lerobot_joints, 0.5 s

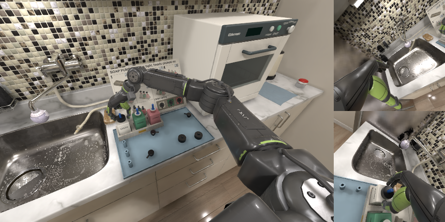R joints 84 27 -80 69 99 -61 -29, 591 -62 979, -1 0 -100, 39 92 -1, 45, tips 15 17 124, 23 76 125, 6 77 125, -10 40 64, -22 40 58. L joints 11 107 31 102 105 -91 20, 363 422 1268, 0 0 -100, -100 0 0, 96, tips 15 12 123, 21 -106 124, 4 -106 125, -13 -107 122, -28 -104 102. Torso joints 428. Base. Head -28 41. Camera 97 -38 1405, 66 -35 -66, -47 -88 0
{"right_j1.pos": 83.6, "right_j2.pos": 26.6, "right_j3.pos": -80.5, "right_j4.pos": 68.9, "right_j5.pos": 99.5, "right_j6.pos": -61.3, "right_j7.pos": -29.1, "right_grip.pos": 46, "right_thumb_x.pos": 14.7, "right_thumb_y.pos": 17.2, "right_thumb_z.pos": 124.3, "right_index_x.pos": 23.4, "right_index_y.pos": 76.5, "right_index_z.pos": 125.3, "right_middle_x.pos": 6.2, "right_middle_y.pos": 77.0, "right_middle_z.pos": 125.3, "right_ring_x.pos": -9.8, "right_ring_y.pos": 39.9, "right_ring_z.pos": 63.7, "right_little_x.pos": -21.7, "right_little_y.pos": 39.8, "right_little_z.pos": 58.2, "left_j1.pos": 11.0, "left_j2.pos": 106.6, "left_j3.pos": 31.0, "left_j4.pos": 102.4, "left_j5.pos": 105.5, "left_j6.pos": -90.6, "left_j7.pos": 20.5, "left_grip.pos": 100, "left_thumb_x.pos": 15.0, "left_thumb_y.pos": 12.0, "left_thumb_z.pos": 123.1, "left_index_x.pos": 21.1, "left_index_y.pos": -105.6, "left_index_z.pos": 124.2, "left_middle_x.pos": 4.0, "left_middle_y.pos": -106.2, "left_middle_z.pos": 125.3, "left_ring_x.pos": -12.6, "left_ring_y.pos": -106.9, "left_ring_z.pos": 121.5, "left_little_x.pos": -28.1, "left_little_y.pos": -104.4, "left_little_z.pos": 102.2, "t1.pos": 428.1, "forward.pos": 0.0, "left.pos": 0.0, "turn_left.pos": 0.0, "pan.pos": -28.0, "tilt.pos": 41.1}

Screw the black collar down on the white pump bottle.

{"right_j1.pos": 83.7, "right_j2.pos": 12.5, "right_j3.pos": -73.7, "right_j4.pos": 38.7, "right_j5.pos": 110.9, "right_j6.pos": -85.9, "right_j7.pos": -76.9, "right_grip.pos": 21, "right_thumb_x.pos": 14.9, "right_thumb_y.pos": 22.3, "right_thumb_z.pos": 124.4, "right_index_x.pos": 23.4, "right_index_y.pos": 70.9, "right_index_z.pos": 125.4, "right_middle_x.pos": 6.2, "right_middle_y.pos": 71.7, "right_middle_z.pos": 125.4, "right_ring_x.pos": -9.8, "right_ring_y.pos": 39.9, "right_ring_z.pos": 66.1, "right_little_x.pos": -20.8, "right_little_y.pos": 39.1, "right_little_z.pos": 59.7, "left_j1.pos": 11.2, "left_j2.pos": 106.7, "left_j3.pos": 31.1, "left_j4.pos": 102.6, "left_j5.pos": 105.5, "left_j6.pos": -90.7, "left_j7.pos": 20.7, "left_grip.pos": 100, "left_thumb_x.pos": 15.0, "left_thumb_y.pos": 12.0, "left_thumb_z.pos": 123.1, "left_index_x.pos": 21.1, "left_index_y.pos": -105.6, "left_index_z.pos": 124.2, "left_middle_x.pos": 4.0, "left_middle_y.pos": -106.2, "left_middle_z.pos": 125.3, "left_ring_x.pos": -12.6, "left_ring_y.pos": -106.9, "left_ring_z.pos": 121.5, "left_little_x.pos": -28.1, "left_little_y.pos": -104.4, "left_little_z.pos": 102.2, "t1.pos": 428.1, "forward.pos": 0.0, "left.pos": 0.0, "turn_left.pos": 0.0, "pan.pos": -28.0, "tilt.pos": 41.1}
